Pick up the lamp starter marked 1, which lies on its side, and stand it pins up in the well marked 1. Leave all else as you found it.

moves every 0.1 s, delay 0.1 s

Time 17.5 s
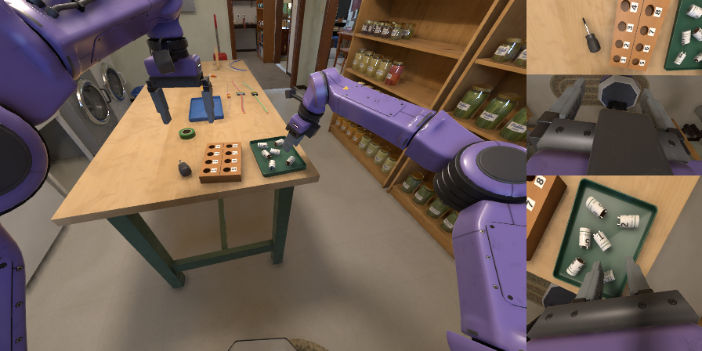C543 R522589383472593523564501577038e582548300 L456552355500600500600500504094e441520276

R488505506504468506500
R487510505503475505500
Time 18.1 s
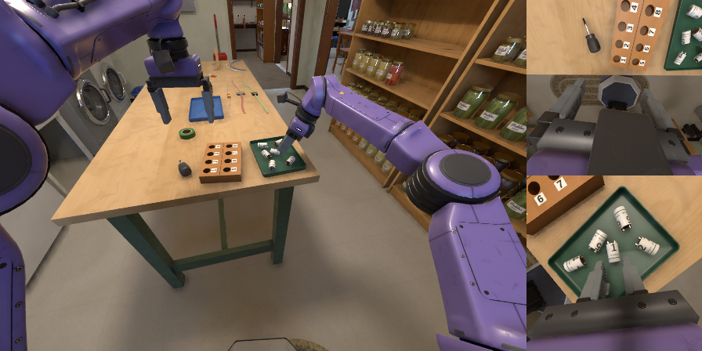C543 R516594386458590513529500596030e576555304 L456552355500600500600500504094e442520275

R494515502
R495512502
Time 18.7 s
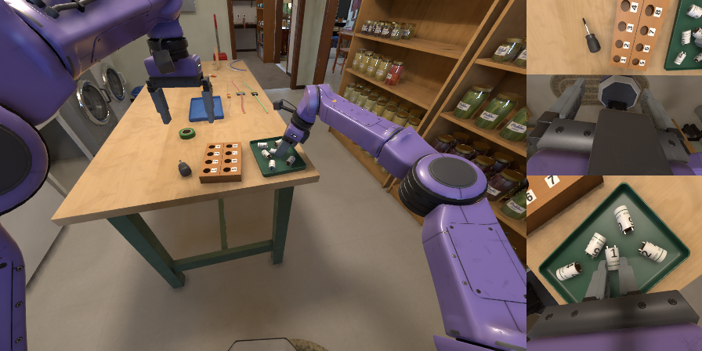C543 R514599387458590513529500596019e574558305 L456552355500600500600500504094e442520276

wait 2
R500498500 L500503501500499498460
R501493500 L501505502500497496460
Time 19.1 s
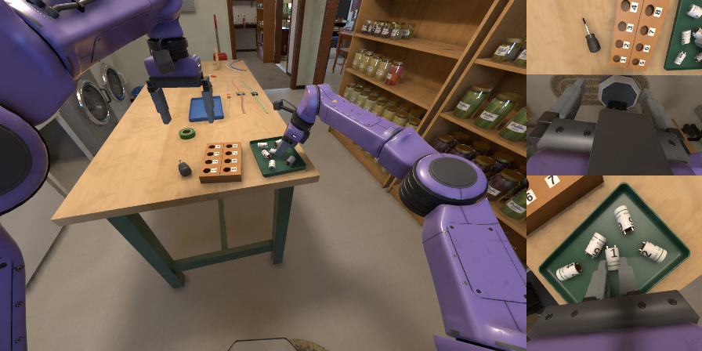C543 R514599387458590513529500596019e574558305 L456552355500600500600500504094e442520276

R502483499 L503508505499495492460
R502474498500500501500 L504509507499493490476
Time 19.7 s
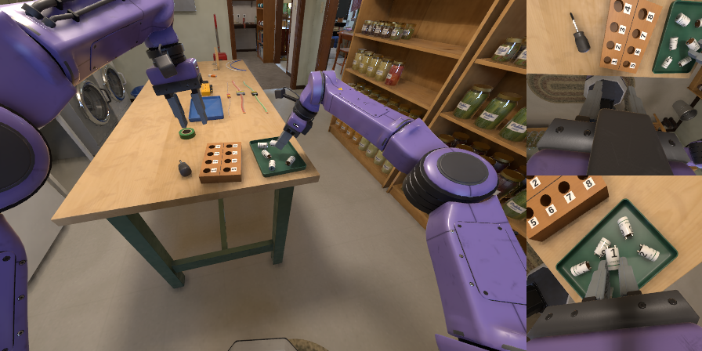C543 R513588385455588514529500596019e575554304 L458556358515599499598485515040e438522278

R459490482504498520500 L506512511499490485500
R457492481505498522500 L506512511498491485500
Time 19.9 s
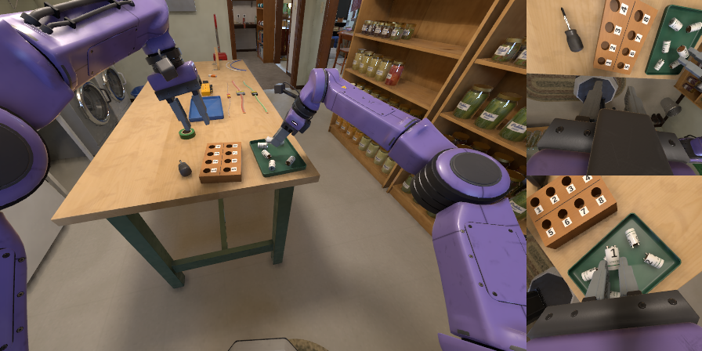C543 R508585383447583515528500596019e578554303 L459558360524597499595476521040e436523279

R456492481505498523500 L506512511498491485500
R456491481505498523500 L506512511498490485500
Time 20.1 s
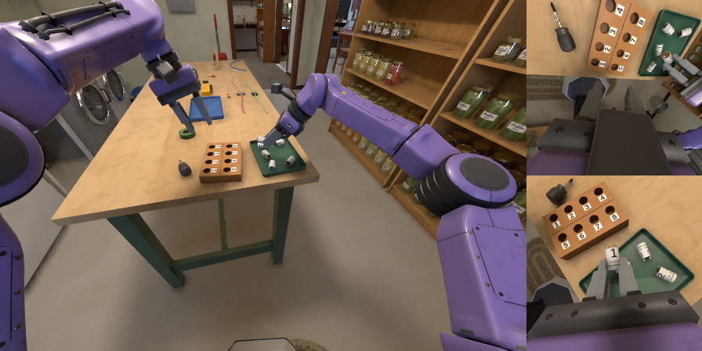C543 R500583380437576517527501596019e582557303 L460560362533594500591468526040e433524280

R456491481505498523500 L506511511499490485500
R457491480506498523500 L506511511499490485500
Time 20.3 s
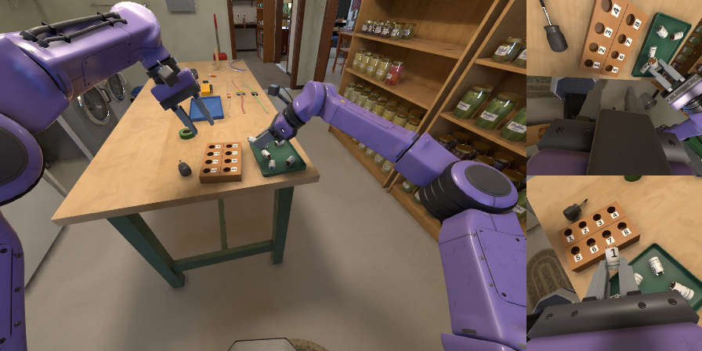C543 R491581376425564518525502597019e586563303 L461562365543590501585459533040e430525281

R459492481505498523500 L505511511499491485500
R462492482505498521500 L505510510499491486500
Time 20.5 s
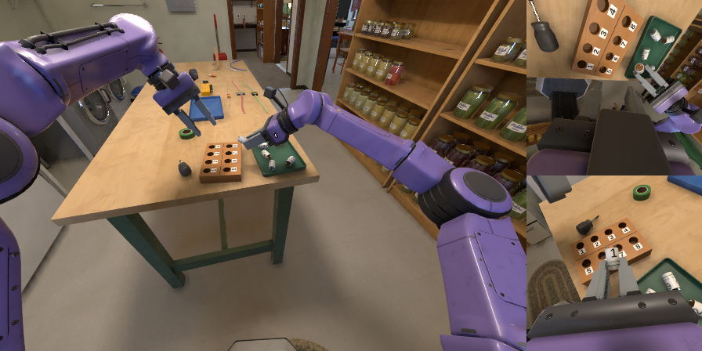C543 R486580373419556519524502597019e587565303 L462564366549587502581454537040e429526282

R469494486504498517500 L504508508499493489500
R478496490503499512500 L503506505499495492500
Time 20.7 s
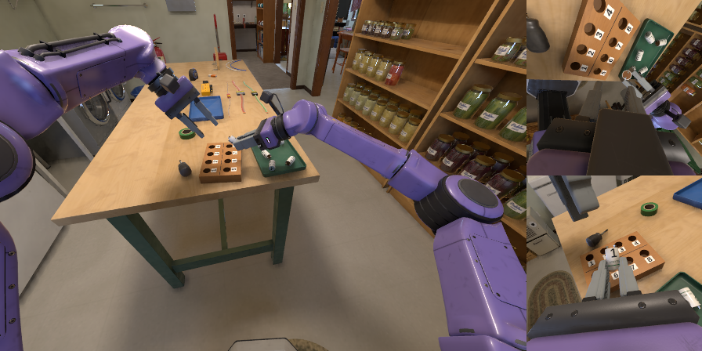C543 R479578370413544520523502597019e587570303 L463565368556583504574447542040e427527282

R488498494
L501502501
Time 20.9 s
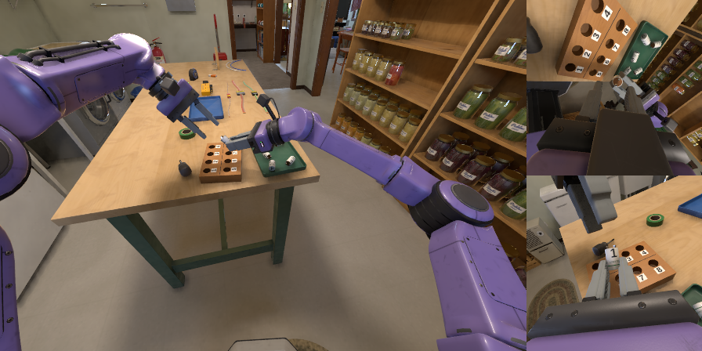C543 R474577368409537520522502598019e587573304 L464566369560579506570444545040e426527282

R498500499500500501500
hold
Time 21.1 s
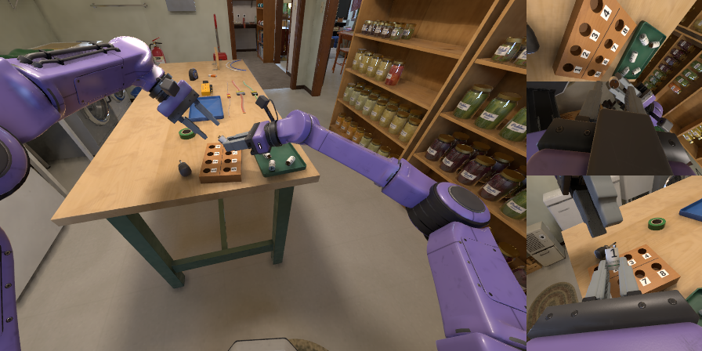C543 R473577368408535520522502598019e587574304 L464567369562579506568443545040e425527282

R500501500
hold
hold
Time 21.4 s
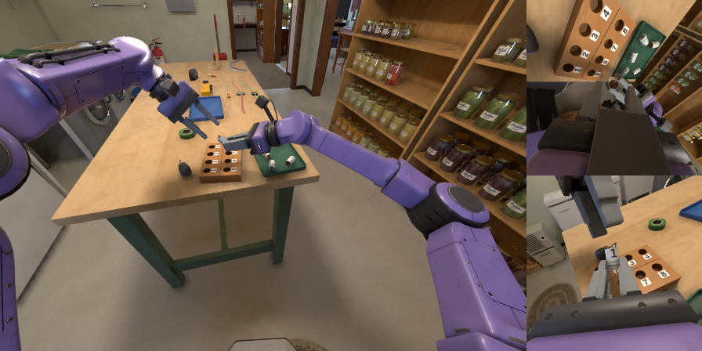C543 R473577368408534520522502598019e587574304 L464567369562578506568443545040e425527282

R500502499
L500502499
hold
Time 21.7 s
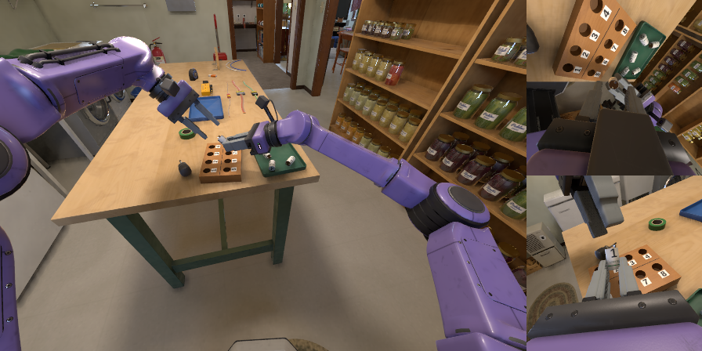C543 R473577368408534520522502598019e587574304 L464567369562579506568443545040e425527282

R501502500
hold
hold
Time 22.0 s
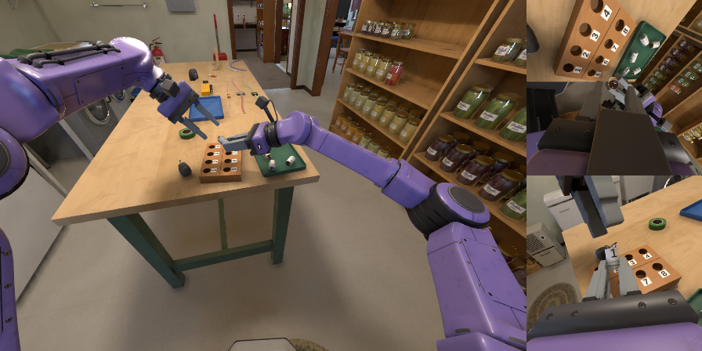C543 R473577367408534520522502598019e587574304 L464567369562579506568443545040e425527282

hold
L502503500
L505507500
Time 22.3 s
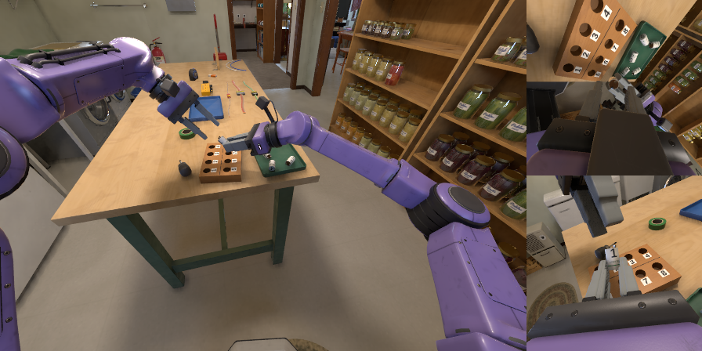C543 R473577367408534520522502598019e587574304 L464567369562579506568443545040e425527282

L509512500
L511515501
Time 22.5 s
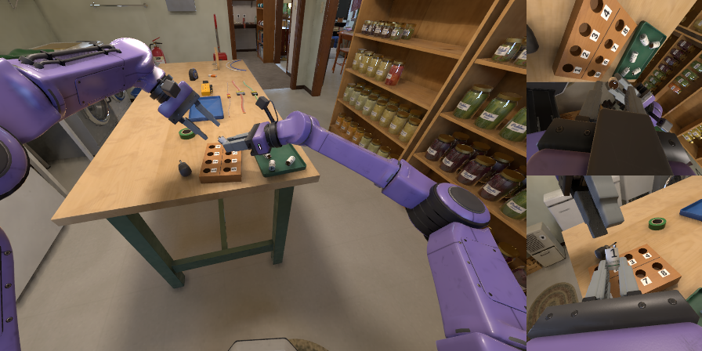C543 R473577368408534520522502598019e587574304 L464567369562578506568443545040e425527282

L511515501
L511515501
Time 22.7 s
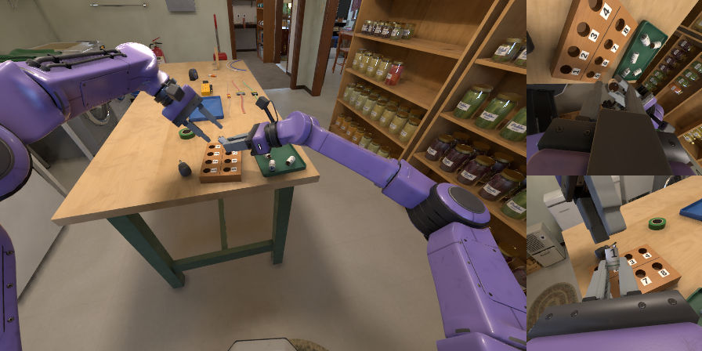C543 R473577368408534520522502598019e587574304 L466570370562578506568443545040e426527282

L508511501
L506508500
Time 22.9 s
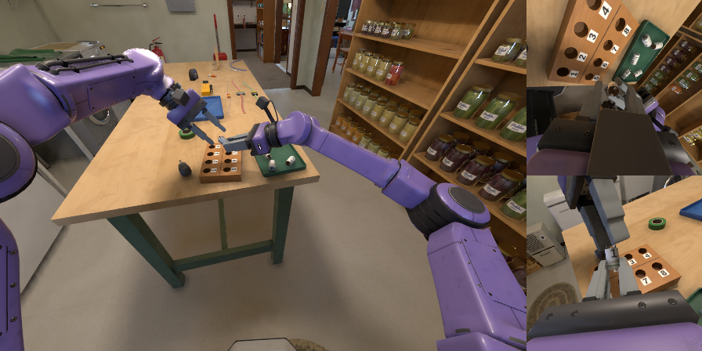C543 R473577368408534520522502598019e587574304 L468572370562578506568443545040e427527283

hold
hold
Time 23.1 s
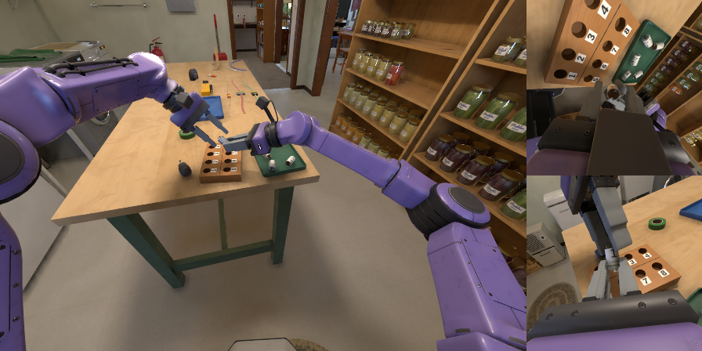C543 R473577368408534520522502598019e587574304 L469574370562579506568443545040e427528283

L500501500
L500501500500500499460
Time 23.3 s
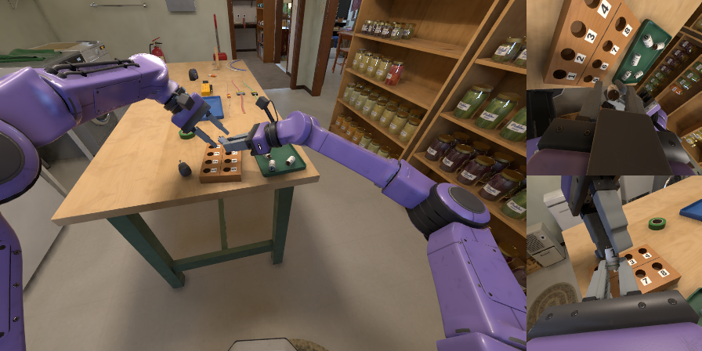C543 R473577368408534520522502598019e587574304 L469574370562579506568443545040e427527283

hold
hold
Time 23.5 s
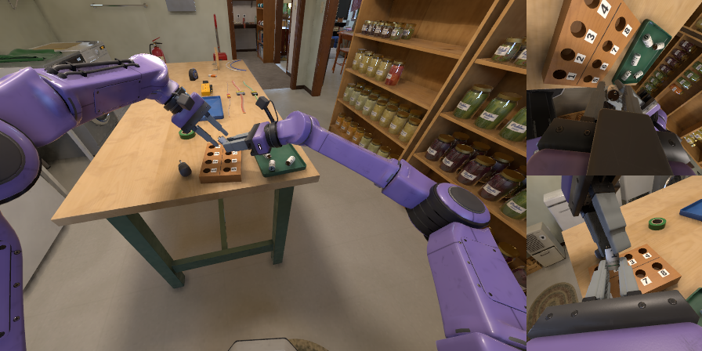C543 R473577368408534520522502598019e587574304 L469574370562578506568443545020e427528283

hold
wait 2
R500501500500500501526
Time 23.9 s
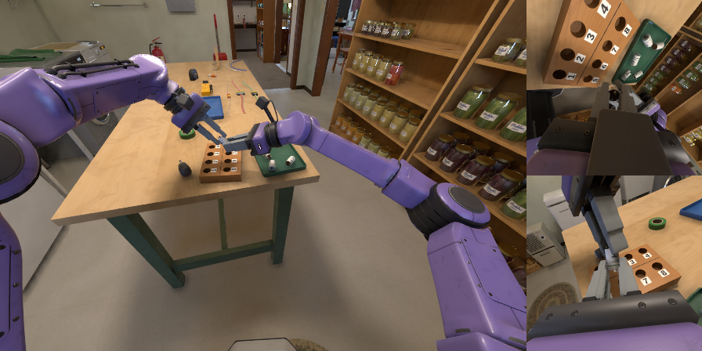C543 R473577367408534520522502598019e587574304 L469574370562578506568442545019e427528283

hold
hold
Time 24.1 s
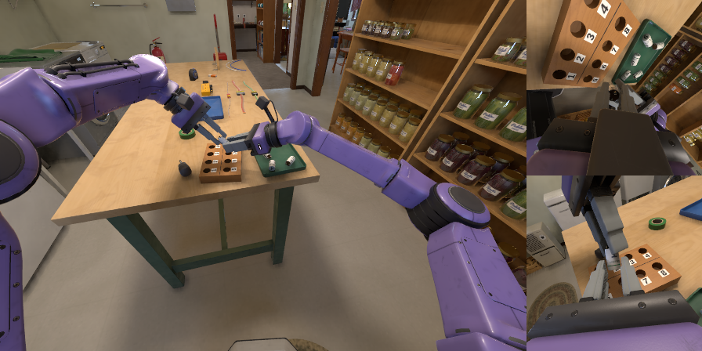C543 R473577368408534520522502598040e587574304 L469574370562578506568442545019e427528283

hold
R502501499
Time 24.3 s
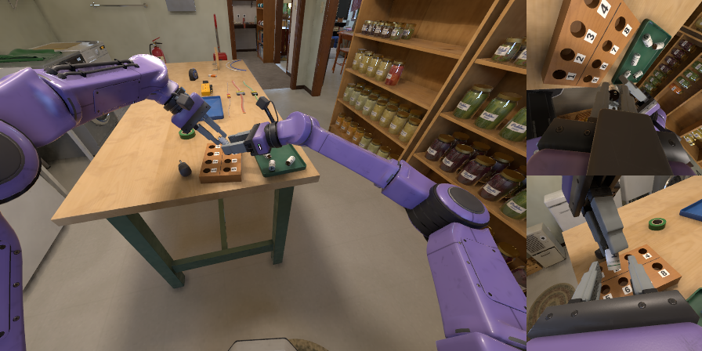C543 R473577368408534520522502598045e587575304 L469574370562578506568442545019e427528283

R505502499 L498499500
R513503497 L496498500501501502500
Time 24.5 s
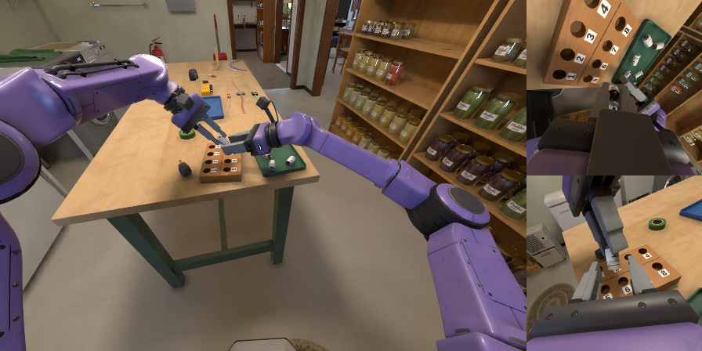C543 R473577367408534520522502598045e587575304 L469574370562578506568442545019e427528283

R522505495 L493497499502503503500
R531506491 L491500496506509508500
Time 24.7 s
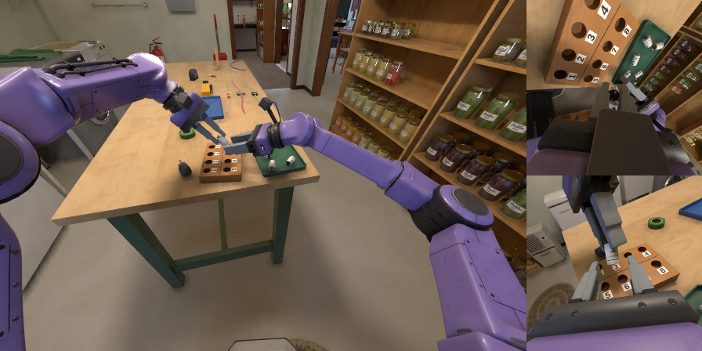C543 R476578367408534520522502598045e589575303 L469573370562579506569443545019e427528283

R539506488 L490504491510517513500
R544505486 L489509487515525519500
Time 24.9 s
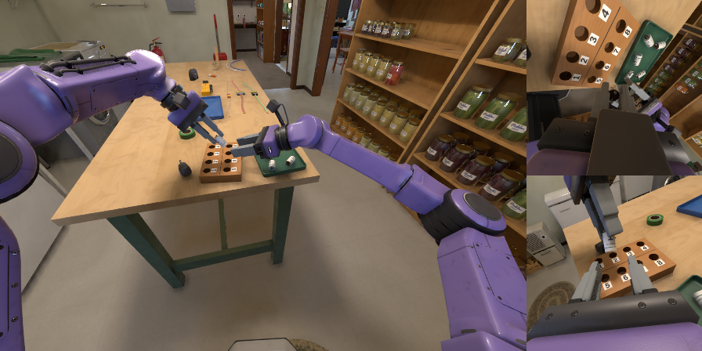C543 R481579365408534520522502598045e593576301 L467573369558581506573444539019e427527283

R546504485501499500500 L487513485518530523500
R541504486 L486514484520532526500
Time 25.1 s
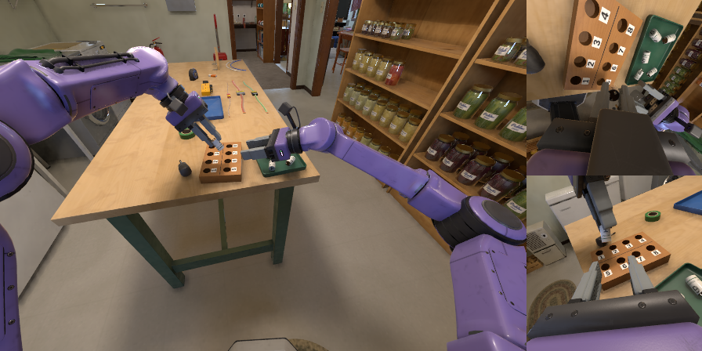C543 R489579363408533520522502597045e599577298 L465575367550587505584450521019e428526281

R532503489 L486514484521533527500
R520503493 L486514485521532526500
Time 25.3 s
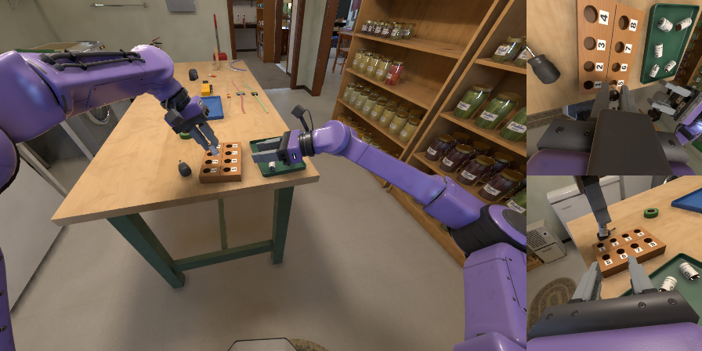C543 R496580361408533520522501598045e605578294 L463577364537593508593463499019e430522278

L487514487519531524500
L489515489516526521500
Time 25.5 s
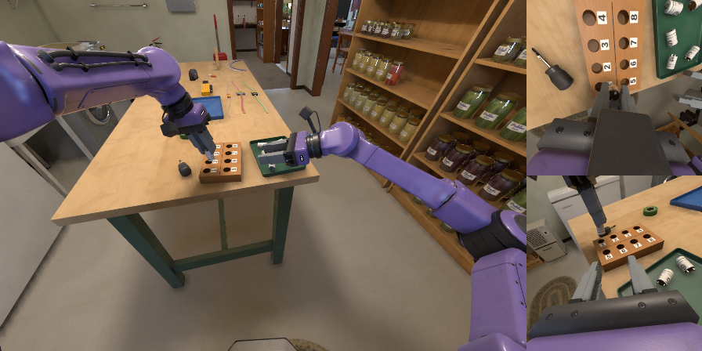C543 R499580360408533520522501598045e608579291 L460579362525596514595479477019e432518273

R500501500 L492516492511519515500
L495515495507512509500
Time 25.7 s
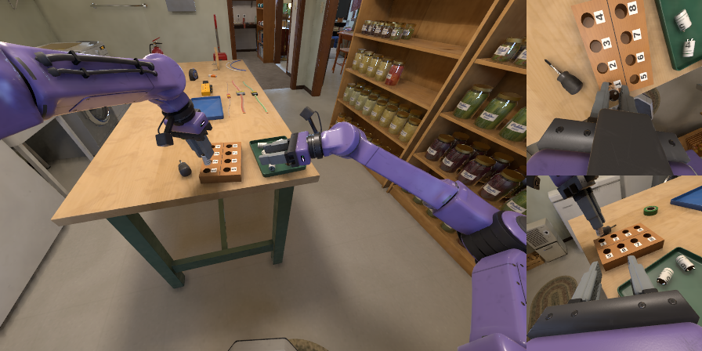C543 R500580360408533520521501598045e609579291 L458583360514597521591496459019e435514267

L498513498
L499510500
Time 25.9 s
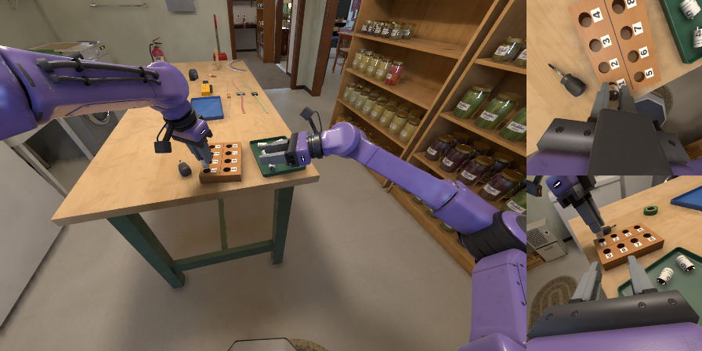C543 R500580360408533520521501598045e609579291 L458584359512597523589500455019e435514267

hold
hold
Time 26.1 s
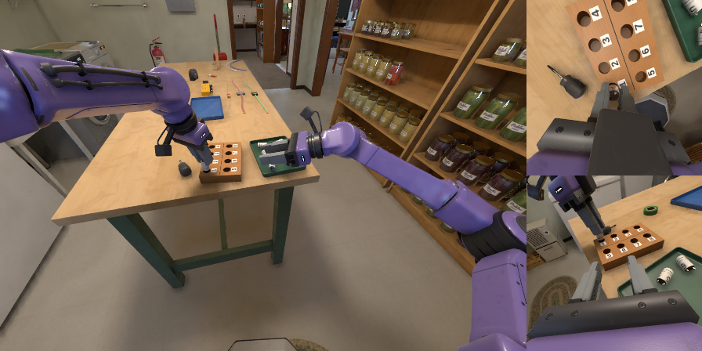C543 R500580360408533520521501598045e609579291 L458586359512597523589500454019e435514267

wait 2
L500502500
L500504500
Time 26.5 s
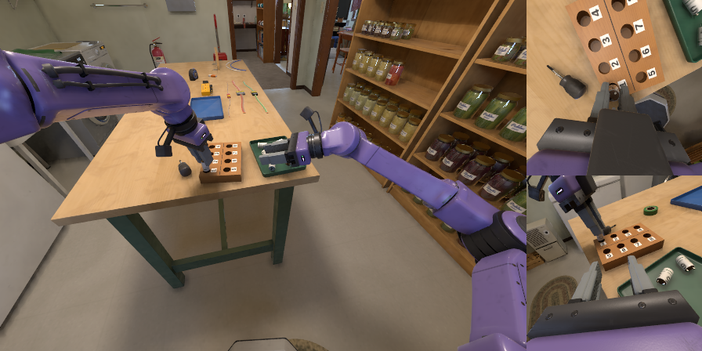C543 R500580360408533520521501598045e609579291 L458586359512597523589500454019e435514267

L500506500
L499507500
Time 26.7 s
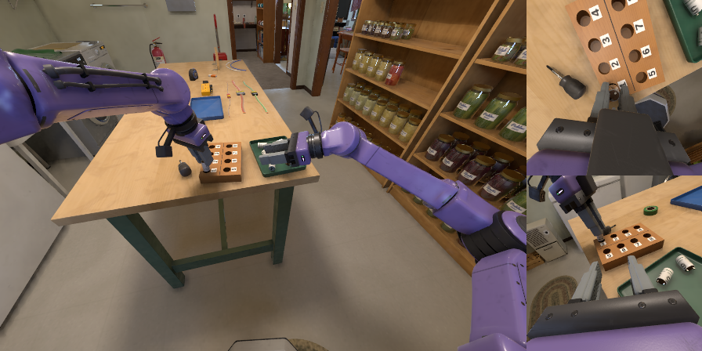C543 R500580360408533520521501598045e609579291 L458587359512597523589500454019e435514267

L499507500
L500508500
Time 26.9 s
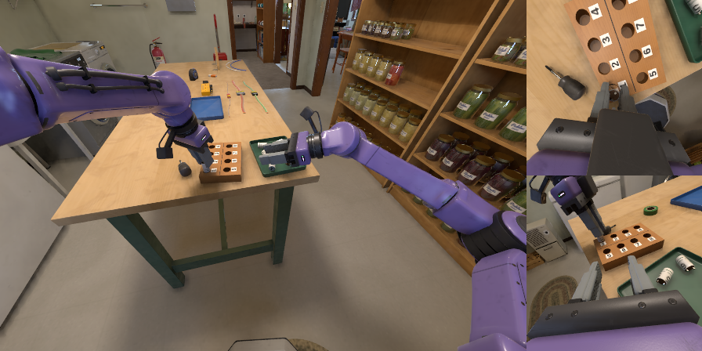C543 R500580360408533520521501598045e609579291 L458588359512597523589500454019e435514267

L500510500
L500511499
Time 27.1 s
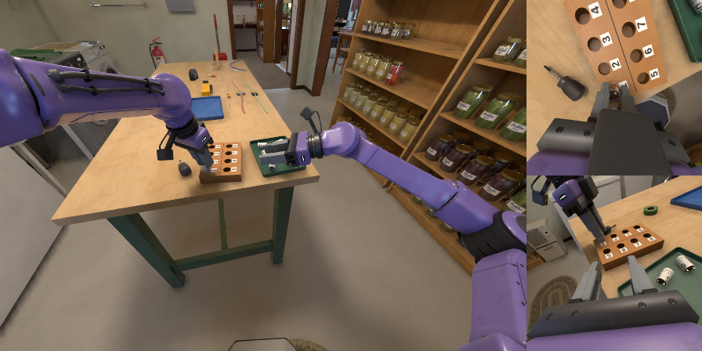C543 R500580360408533520521501598045e609579291 L458589360512597523589500454019e435514267

L500511499
L500509499
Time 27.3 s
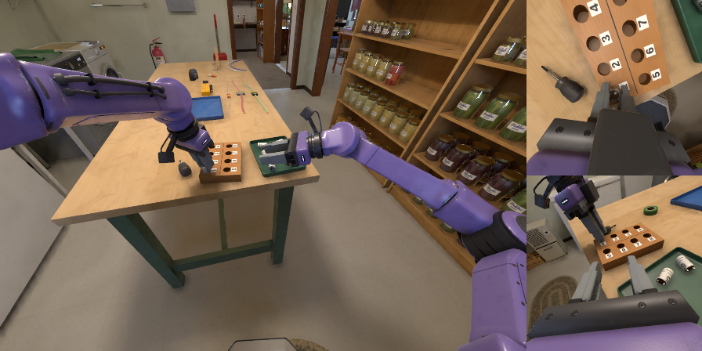C543 R500580360408533520521501598045e609579291 L457591359512597523589500454019e435514268

L500507500
hold
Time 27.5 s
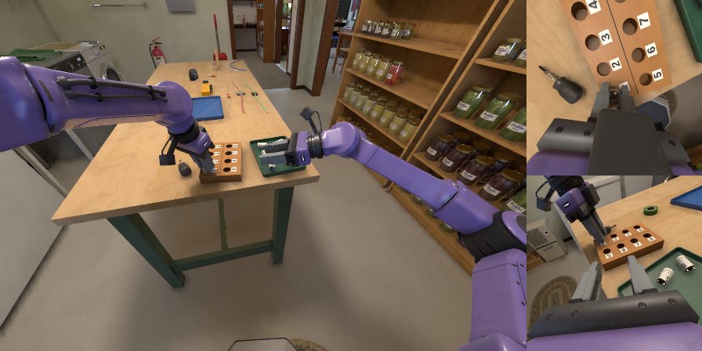C543 R500580360408533520521501598045e609579291 L458592359512597523589500454019e435514268

hold
hold
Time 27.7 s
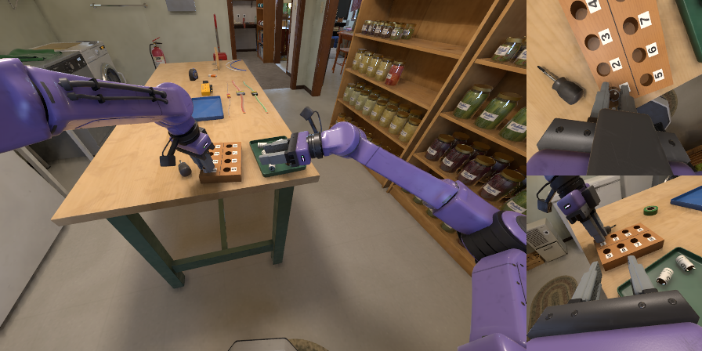C543 R500580360408533520521501598045e609579291 L458593359512597523589500454019e435515268

L500501500500500500517
hold
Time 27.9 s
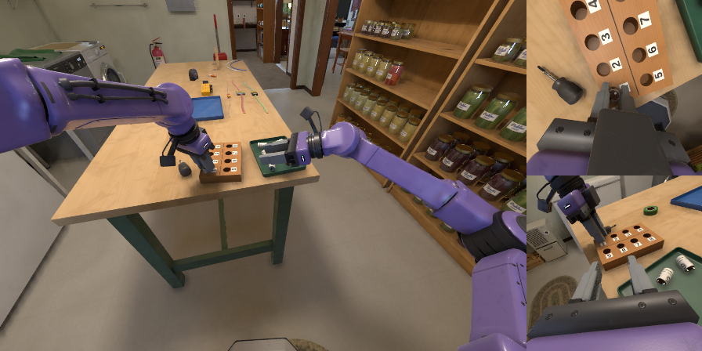C543 R500580360408533520521501598045e609579291 L458593359512597523589500454020e435515268

hold
hold
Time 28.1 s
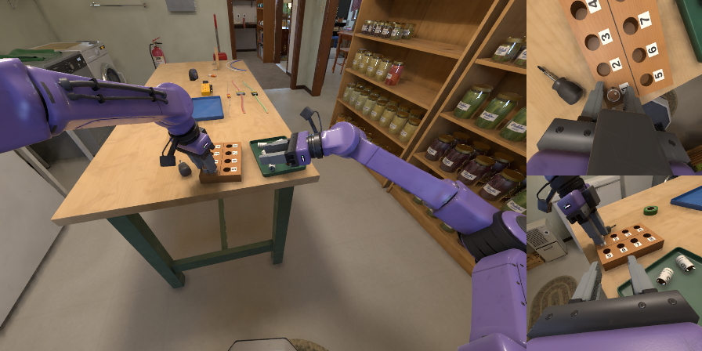C543 R500580360408533520521501598045e609579291 L458593359512597523589500454036e435515268

hold
L500498500
L500494499
L499487499
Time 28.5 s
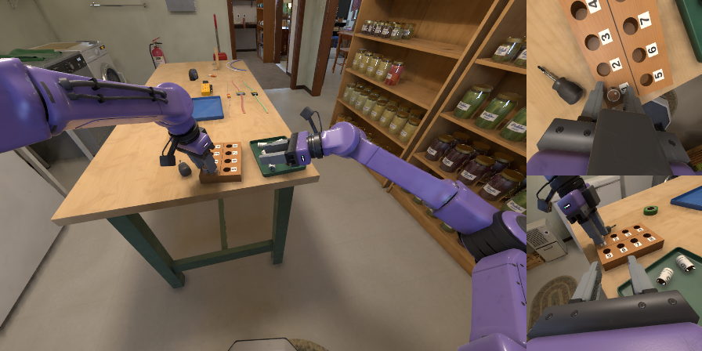C543 R500580360408533520521501598045e609579291 L458592359512597523589500454036e435514268

L499479497500500500540
L498470494500500500540
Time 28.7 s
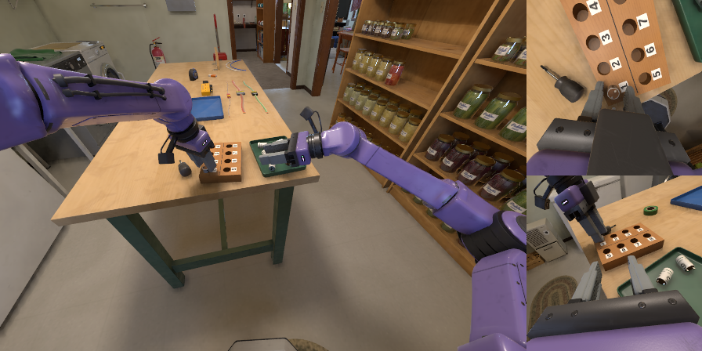C543 R500580360408533520521501598045e609579291 L457590359512597523589500454038e435514268

L498462488500500500540
L498458481
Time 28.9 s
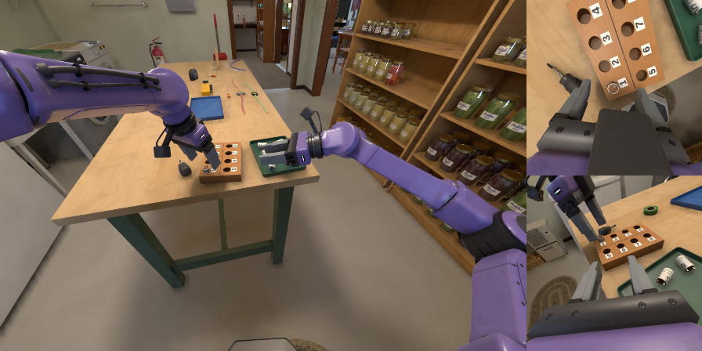C543 R500580360408533520521501598045e609579291 L457584358512597523589500454090e434513266

L498457476
L499465477
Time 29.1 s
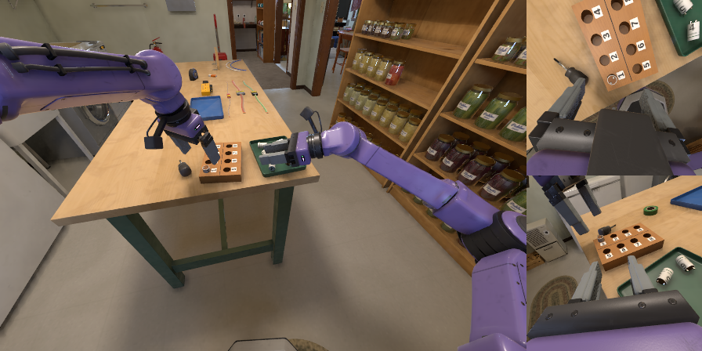C543 R500580360408533520521501598045e609579291 L457577355512596524589500454094e434511262

L499475482
R500501500 L500488489
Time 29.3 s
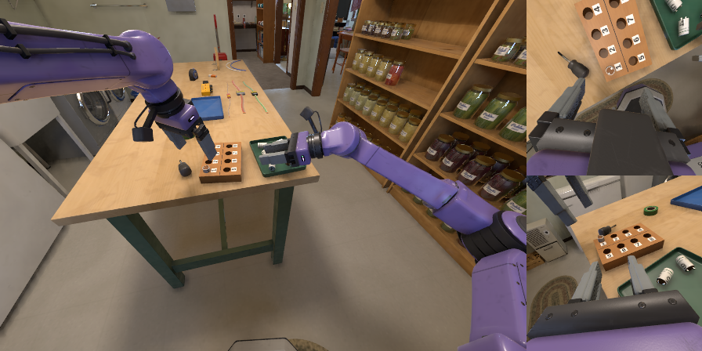C543 R500580360408533520521501598045e609579291 L456570351512596524589500454094e433509257

hold
L500500499
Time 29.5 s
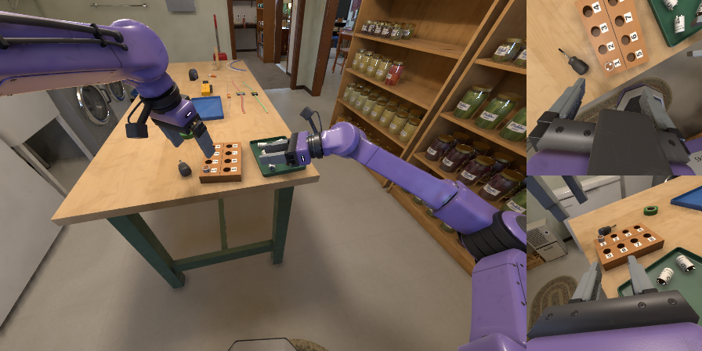C543 R500580360408533520521501598045e609579291 L456568349512596524589500454094e433508255

hold
hold
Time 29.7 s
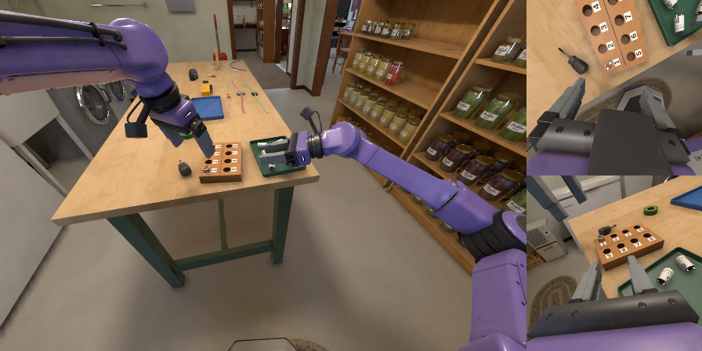C543 R500580359408533520521501598045e609579291 L456568349512596523589500454094e433508254

hold
hold
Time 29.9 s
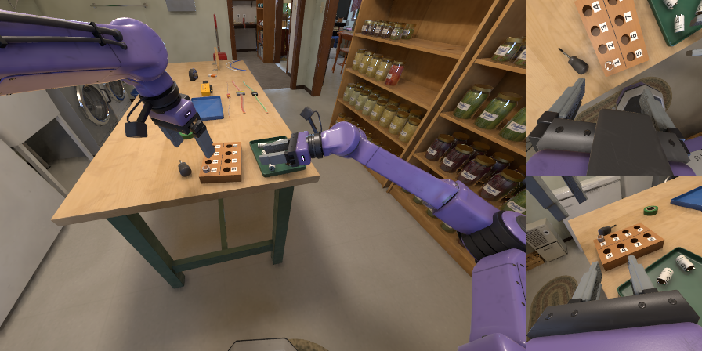C543 R500580359408533520521501598045e609579291 L456568349512597523589500454094e433508254

hold
hold
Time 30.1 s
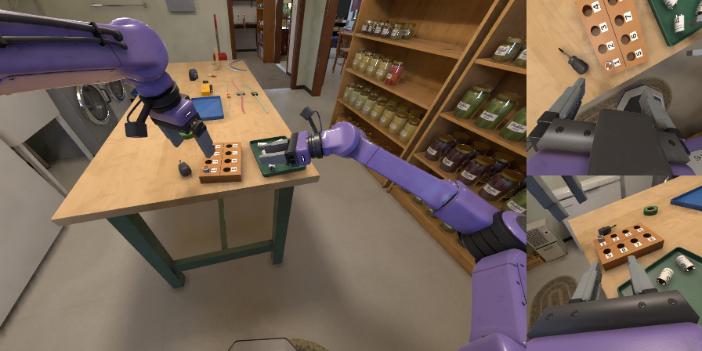C543 R500580360408533520521501598045e609579291 L456568349512597523589500454094e433508254

hold
hold
